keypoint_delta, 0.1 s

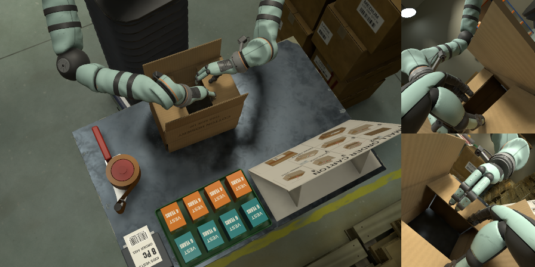R 9 1097 550, -3 100 9, 94 0 35, 81, tips 13 -7 103, 18 89 104, 4 89 105. L 36 1084 614, -43 90 -11, 84 44 31, 35, tips 12 -15 105, 18 -63 106, 3 -63 105. Base. Camera 2092, 2 93 37, 100 -2 0

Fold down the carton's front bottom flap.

R500502500501499501501499500t502500500i500500500m500500500 L500499501497499498504503500t500499500i500501500m500500500 B500500500
